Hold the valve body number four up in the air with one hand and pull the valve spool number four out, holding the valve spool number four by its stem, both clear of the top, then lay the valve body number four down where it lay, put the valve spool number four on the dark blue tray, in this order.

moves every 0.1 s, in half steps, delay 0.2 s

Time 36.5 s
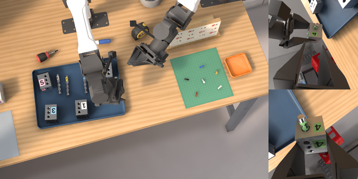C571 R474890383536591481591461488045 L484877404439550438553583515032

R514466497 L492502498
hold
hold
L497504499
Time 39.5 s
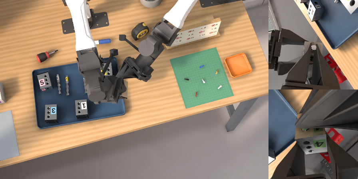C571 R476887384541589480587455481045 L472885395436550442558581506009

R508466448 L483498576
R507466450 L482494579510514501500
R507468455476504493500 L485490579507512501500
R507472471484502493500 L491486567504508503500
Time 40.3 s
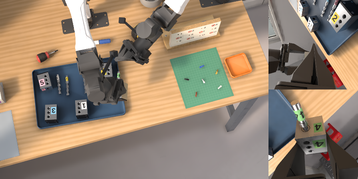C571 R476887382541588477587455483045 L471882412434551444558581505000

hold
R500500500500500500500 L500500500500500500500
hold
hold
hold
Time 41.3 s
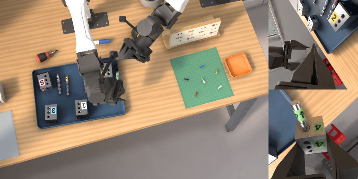C571 R475890383538590480589458481045 L472882412435551443558581505000

L528502452497498504500
L518500467
hold
L501500493
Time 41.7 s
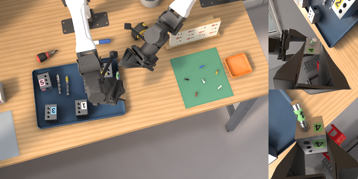C571 R475890383538590480589458481045 L478883403435549442557582505032

hold
hold
L492506493
L483512486
L479518479
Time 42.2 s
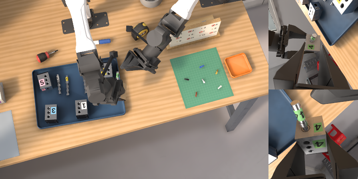C571 R475890383538590480589458481045 L479883402435548441556582505032

L475520480498500501500
L474518482
L476514486
L483506489
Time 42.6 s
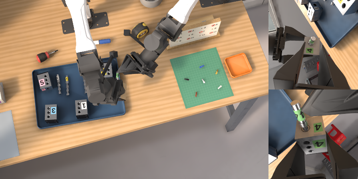C571 R475890383538590480589458481045 L475886399435548441556582505032

L488502491500498500468
hold
hold
L499504498500500500500
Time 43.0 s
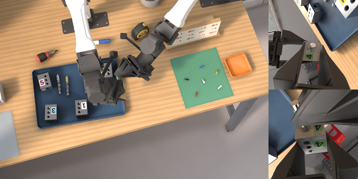C571 R475890383538590480589458481045 L472887397435548441556582505026

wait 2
R510478476487500493500 L489506513503504501500
R508476461481502495500 L482506526505510502500
R508474452476502495500 L481506536507512501500
R508472448475502496500 L477506545508514502500
R509472447474502494500 L478506547
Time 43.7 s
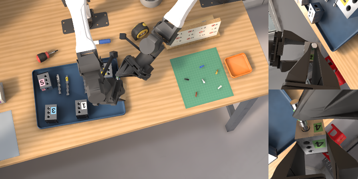C571 R474890382538590479589458481045 L472887397434548442556583504009

hold
hold
hold
R510470449 L480502550
L480498559508514502500
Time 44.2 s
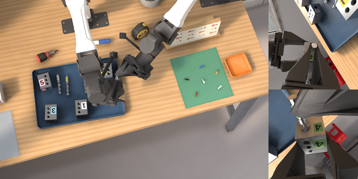C571 R474890382537590478589459481045 L471887398434547442556583504009

R511470450 L481496565
R512472456477500492500 L485494563505512502500
R513474465482500492500 L487490560504508503500
R515474473486500492500 L492488555502506503500
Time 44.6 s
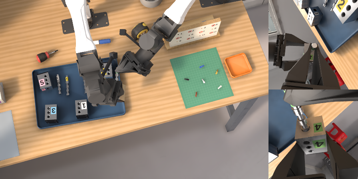C571 R474890382536591478589459481045 L471886402434547442556583504009

R514474481488500491500 L494486547500504504500
R515476490492500490500 L498482538500500504500
R514478497495500491500 L503474526497496504500
R513478502497498490500 L505470518494494506500
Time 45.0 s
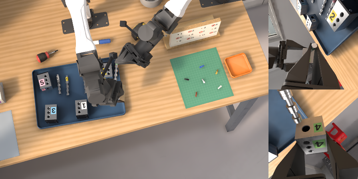C571 R474890382537590478589459481045 L471886411433549444557582504009

R513478502 L503474510
L500480504496498505500
hold
hold
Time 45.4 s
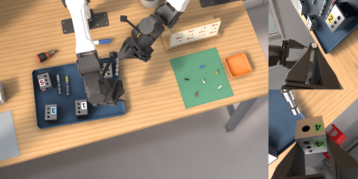C571 R474890383538590480589459481045 L473885414435548441556583505009

R509480495494496497500 L499486498496502500500
R505484493491494500500 L502486499492506498500
R498490488486488508500 L503486498487514493500
R493498483483484514500 L508486493483520491500
R488504479480480518500 L514488488480524488500
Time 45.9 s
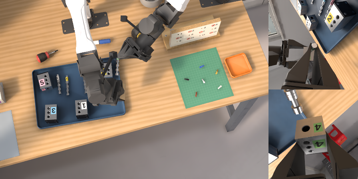C571 R474891383536591480590460483045 L473885414435549442558581503009

R488508475479478521500 L516490487478528485500
R486510476479476523500 L518492488477530483500
R486510476479476523500 L517494489478530485500
R487512477480478522500 L517500489480528484500
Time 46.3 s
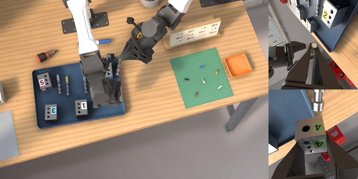C571 R470894381525594476596473497045 L476886413431550447565574485009

R486516476479480521500 L514504488479528482500
R490528478482484517500 L511504487479528482500
R494538481485488510500 L510504485479530482500
R500538484489492504500 L508506486479530482500
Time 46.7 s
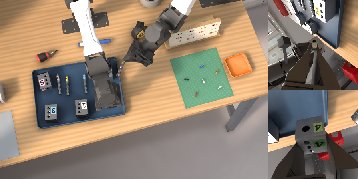C571 R466899379513595470599491514045 L480887412428552454569562463009

R503528485 L506506485479528482500
R506516485 L504508486480528484500
R507506484 L501510486480528484500
R505504488493500499500 L499512487479530482500
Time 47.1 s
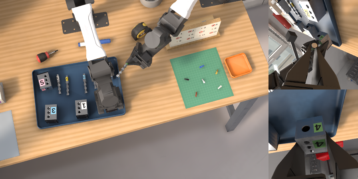C571 R465909378509594468598497519045 L482890410427556461567546442009

R502504492496500500500 L495512487479530482500
R502502495498500501500 L495514482479528482500
R503498494498500501521 L492516482480528481500
R502496492 L487518484480528481500
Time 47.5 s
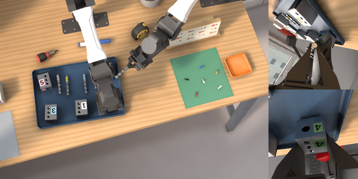C571 R465913379508595469598498519045 L482893408428561468558529424009

L483518486480530484500
R503496494 L483520489480530484500
R503494496 L484520488481528483500
R501486497 L485516490483524486500
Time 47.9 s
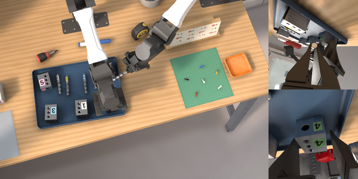C571 R464913379508595469598498519066 L481897405431567473546512412009

R500472500 L488512491485520490500
R499448503497500499500 L491506491489512492500
R501430506 L492502493493508495500
R501434506
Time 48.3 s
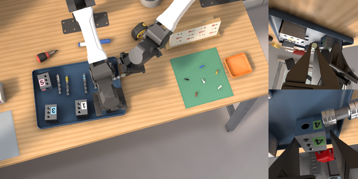C571 R464912379508595469598498519066 L479901404434571477531498405009

R498452505
R500474504
hold
hold
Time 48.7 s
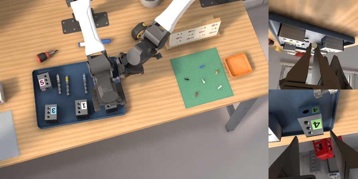C571 R464901380508594468598498520066 L479902403435573478528495404009

hold
R489490497
R475486496 L495498496
R454482491 L485498490
R433478487499500498500 L472500483
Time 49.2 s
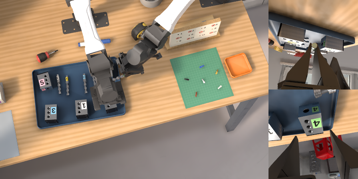C571 R463900380508595469598498519066 L479902403435573477528495404009

R427478483501500497500 L457506467500502500500
R432478485 L443516459
R453484489 L444530465
R469492494 L457544480500502500500
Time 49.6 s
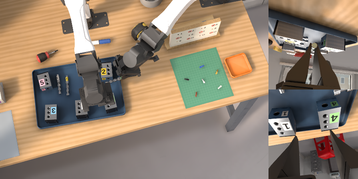C571 R452897378508595469598498519066 L474903400435573478528496404009

R484498500502498499500 L471544489
L476540490
L484524493499500503500
L484512493
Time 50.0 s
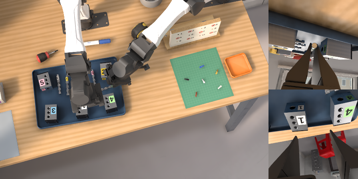C571 R445895376509594469598497520066 L466910395435573479526496404009

L489506497
L495512498500500500514
L498514501
hold
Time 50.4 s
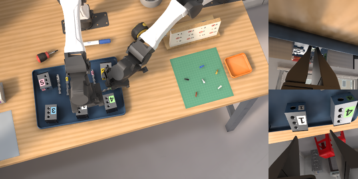C571 R445895376509594469598497520066 L464914394435573479526496404009

L499512503
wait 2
L504498503
L507480505
L516448516
L528414521
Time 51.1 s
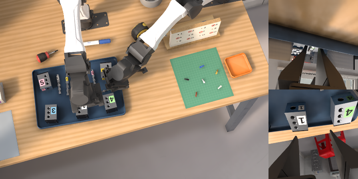C571 R445895376509594469598497520066 L465914394435573479527496404023

L537396530497500504500
L543404536496500505540
L539438533497502502540
L527468524500502500540
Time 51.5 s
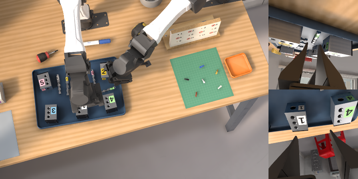C571 R445895376509594469598497520066 L469903397436574480527497404023

L514488513500500500529
L508496507
hold
hold
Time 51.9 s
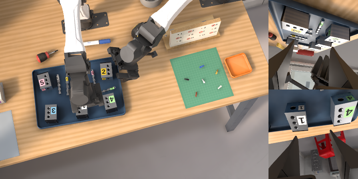C571 R445895376509594469598497520066 L474894402435573479526495404075

hold
hold
hold
hold
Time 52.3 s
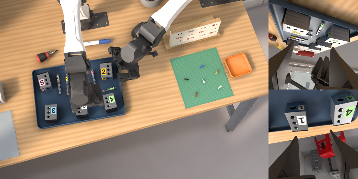C571 R445895376509594469598497520066 L475895403435573479526496404075

hold
hold
hold
hold
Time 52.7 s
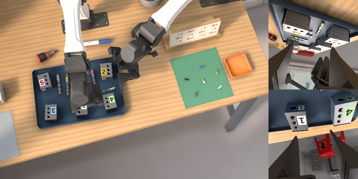C571 R445895376509594469598497520066 L475895403435573479526496404075

hold
hold
hold
hold
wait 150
done
